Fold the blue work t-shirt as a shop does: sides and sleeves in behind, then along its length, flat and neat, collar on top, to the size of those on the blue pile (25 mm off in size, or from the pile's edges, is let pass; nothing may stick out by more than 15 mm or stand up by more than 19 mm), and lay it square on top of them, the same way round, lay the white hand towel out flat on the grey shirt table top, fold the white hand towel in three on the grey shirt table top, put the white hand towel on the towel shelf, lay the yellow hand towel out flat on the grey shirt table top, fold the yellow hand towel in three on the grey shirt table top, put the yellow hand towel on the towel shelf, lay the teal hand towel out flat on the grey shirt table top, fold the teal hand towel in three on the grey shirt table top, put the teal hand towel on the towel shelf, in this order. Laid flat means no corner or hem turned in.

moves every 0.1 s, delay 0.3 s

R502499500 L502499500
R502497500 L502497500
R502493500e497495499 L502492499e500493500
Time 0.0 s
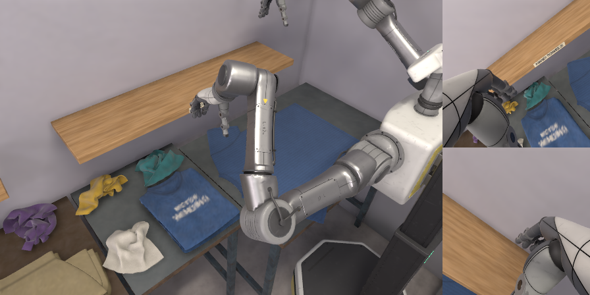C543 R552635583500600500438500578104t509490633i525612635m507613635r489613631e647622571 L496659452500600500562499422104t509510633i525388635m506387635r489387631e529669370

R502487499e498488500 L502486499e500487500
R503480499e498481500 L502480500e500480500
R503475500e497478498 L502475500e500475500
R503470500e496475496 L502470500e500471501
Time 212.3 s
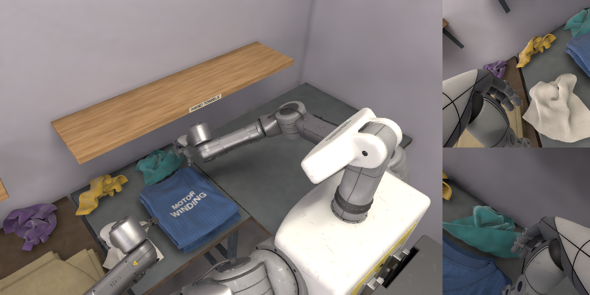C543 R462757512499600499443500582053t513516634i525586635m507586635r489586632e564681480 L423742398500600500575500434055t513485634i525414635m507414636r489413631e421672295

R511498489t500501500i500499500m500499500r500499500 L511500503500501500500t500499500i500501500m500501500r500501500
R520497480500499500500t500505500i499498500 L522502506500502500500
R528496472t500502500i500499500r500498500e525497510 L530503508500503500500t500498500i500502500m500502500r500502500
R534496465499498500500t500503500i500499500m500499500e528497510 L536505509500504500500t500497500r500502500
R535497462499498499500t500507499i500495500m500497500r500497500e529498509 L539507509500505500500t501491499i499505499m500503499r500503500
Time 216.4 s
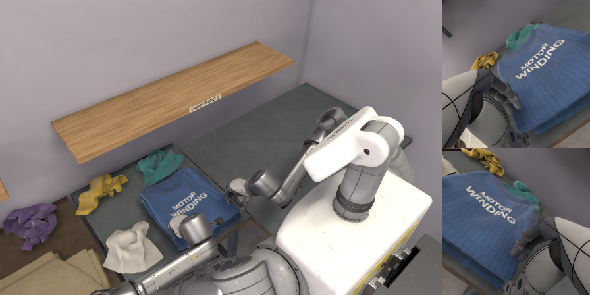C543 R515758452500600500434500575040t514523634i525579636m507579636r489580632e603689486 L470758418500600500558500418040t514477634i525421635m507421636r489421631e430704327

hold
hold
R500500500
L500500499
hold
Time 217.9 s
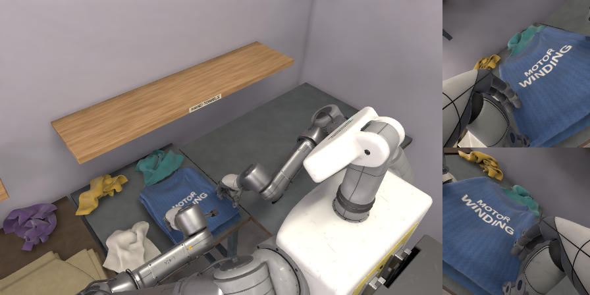C543 R504758457500600499433501575044t514521634i525581636m507581635r489582632e594688486 L464758427500600499558499419045t514480634i525419635m507418635r489418631e428701333

R485507512t499496500i500504500m500504500r500504500 L488506517t499504500i500496500m500496500r500496500
R488512511m500503500 L489512514
R492521510r500503500e494509495 L491522512
R494527508e495513494 L492528510
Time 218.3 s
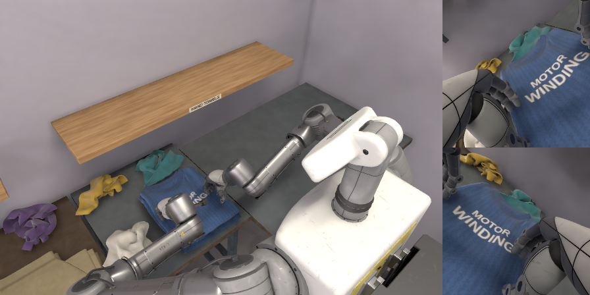C543 R494759463500600499433501575051t513517634i525584635m507584635r489585632e588687485 L457760436501600499558499419052t513483634i525415635m507415635r489415631e429699338

R497526506e497513494 L495525506
R498519504 L498517502
R500508502 L499508499
L500503498
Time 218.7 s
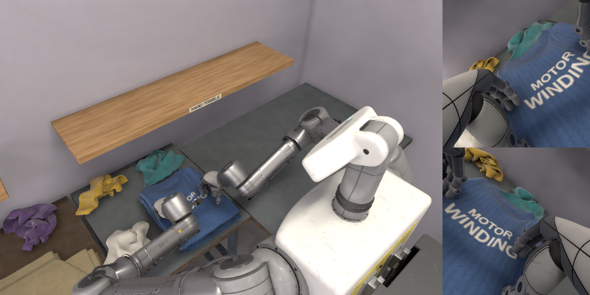C543 R490768467500600499433501575057t513515634i525587636m507587635r489588632e586692483 L453769442501600499558499418057t513486634i525413635m507412635r489412631e431704340

R501498501i500501500m500502501 L500500499
R500494501i500501500 L500496500i500498501
R500487501 L500488499
R501483500 L500482499
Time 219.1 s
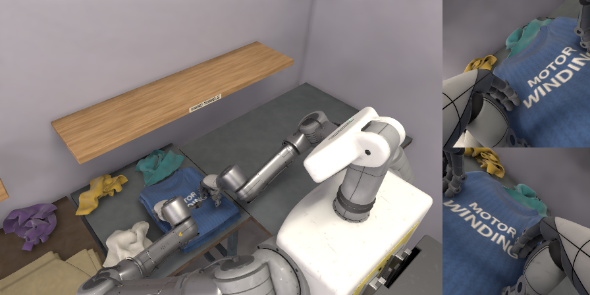C543 R490771468500600500433500575057t513514634i525587635m507587635r489588632e586693483 L453771442500600500558500418057t513486634i525413635m507413635r489412631e432704340

R501487499 L501485499
R501494499 Li500501499
R501498499m500499500
hold
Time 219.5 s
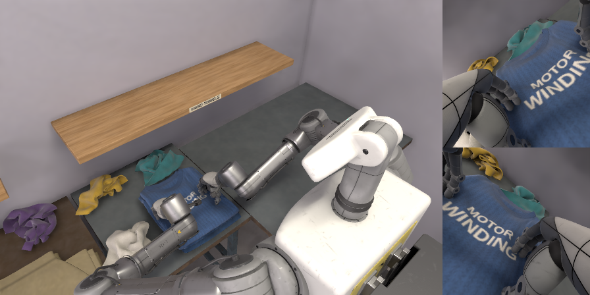C543 R490766469500600499434500575058t513514634i525588635m507588636r489588632e587690484 L453767442500600500558500419058t513486634i525411636m507412635r489412631e431702340

hold
R498497496 L498497498
R495494492500499501500i500499500 L494494496501501501500t500499500m500501500e495492497
R488489486501498501500 L488488494501503501500
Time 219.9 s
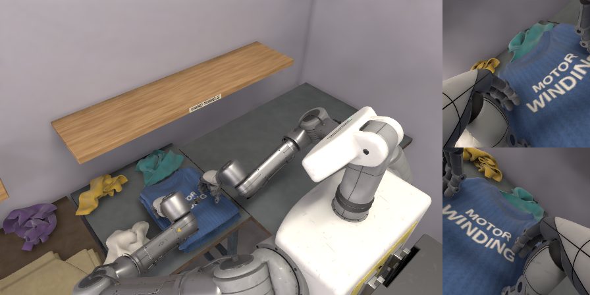C543 R490766469500600499434500575057t513514634i525588635m507588636r489588632e587690484 L453766442500600500558499418058t513486634i525413635m507412635r489412631e431702340

R483486480501498501500r500499500e479496497 L484484492502504501500m499500500r500501500
R479484473501497501500t500501500e473496495 L477481488502505501500i500501500m500501500
R478484470502496501500m500499500e472498492 L473482485502506501500t500499500m500501500
R477486467502496502500e471501490 L472483482502506501500t500495500i500502500r500501500
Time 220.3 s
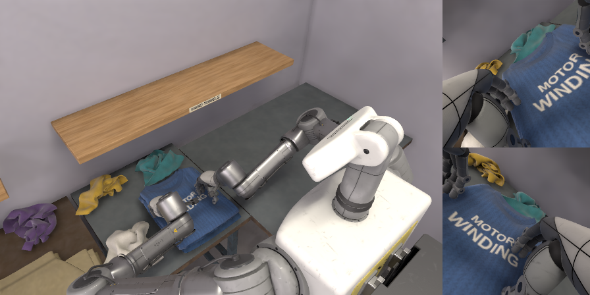C543 R485762464498600500432499573057t513514634i525587635m507587636r489588632e582689483 L448762440499600501555501417057t513486634i525413635m507413635r489412631e427697336

R476489467502496502500t500501500i500499500r500499500 L474486480503506501500t500499500m500501500
R475492467501496502500 L475492478503507501500t500497500i500502500m500501500r500501500
R472493468501496502500t500501500i500499500m500499500e467503483 L475496478502507501500t500501500i500501500r500501500
R473496468502496502500e467503481 L475501478502507501500
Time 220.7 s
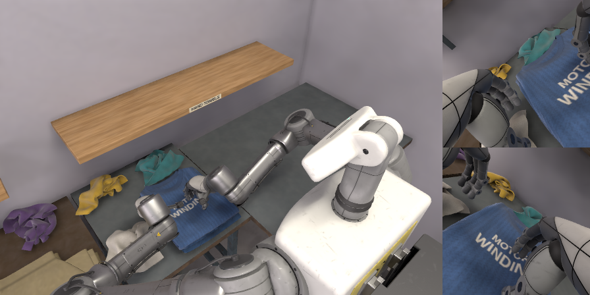C543 R475757451496600503428496569056t513515634i525587635m507587636r489587632e570689479 L437756433498600504548505412053t513483634i525414635m507414635r489413631e422689325

R473499468502497502500e468505480 L475503479502508501500t500501500r500501500
R475502468501497502500e470508478 L475505479502508501500
R475505469501497502500r500499500e472509476 L474506478502508500500r500501500
R475509469501497502500t500501500i500499500e473510473 L474509478502508500500t500499500m500501500
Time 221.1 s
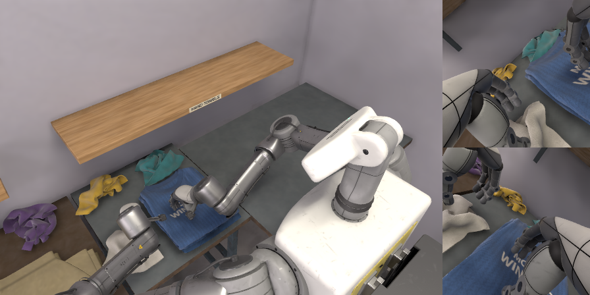C543 R463756438494600505425492566054t513516634i525586635m507586636r489587632e557691472 L426756425497600508538508408052t513483634i525415635m507415635r489414631e421683313

R474512468501497502500e473511471 L475513478502508500500i500501500r500501500
R476515469501497503500e476512471 L475516478502508501500t500496500i500502500m500501500
R479518471502497503500m500499500e479513471 L475516479502507501500t500499500i500501500
R482519473e482513471 L479517481501506501500
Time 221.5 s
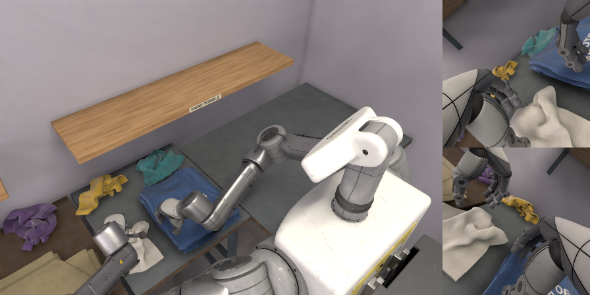C543 R452759425492600506422490562053t513516634i525585635m507586636r489586632e546695462 L415760416498599511527511404051t513483634i525415635m507415635r489415631e421679304

R485517476501498502500e485512473 L483517484501506500500
R489512483e490508480 L487513488501504500500
R493508490 L492508492501502500500
R497503496
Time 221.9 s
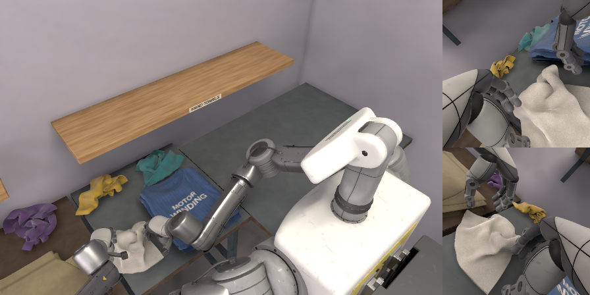C543 R443767414490599507421487560053t513516634i525585635m507585636r489586632e538700450 L406767408498599513517513402049t513482634i525416635m507416635r489415631e421678300

R500500499 L501500499
L501499500
hold
hold
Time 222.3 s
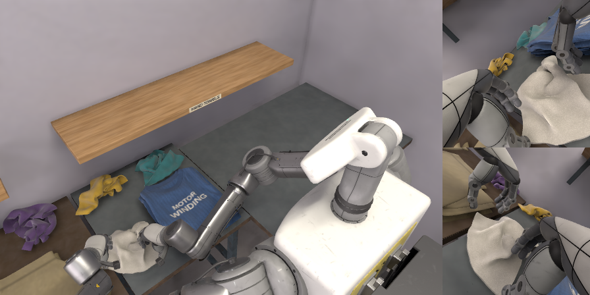C543 R441769411489599508420487559053t513516634i525585635m507585636r489586632e536701447 L403770406498599514515514402049t513482634i525416635m507416635r489415631e421679300

hold
R502499500 L502498500
hold
hold
R502499500
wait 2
R501503500 L502502500499499500500
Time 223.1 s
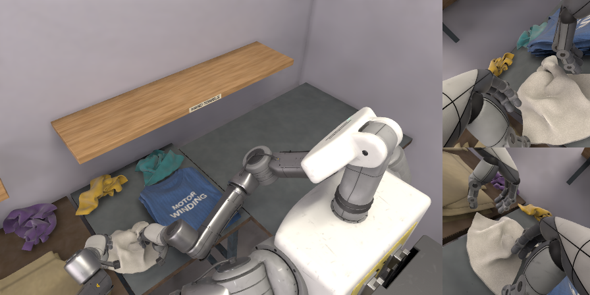C543 R441769411489599507420487559053t513516634i525585635m507585636r489586632e536701447 L403770406498599514515514402049t513482634i525416635m507416635r489415631e421679300

R501507501 L503505500498498500500t500501500
R501512500499500499500 L503510500498497500500
R501514500 L502514499498496500500i500499500
R501516500499500499500 L502516499497495500500
R501515500499500499500 L502516500497495500500
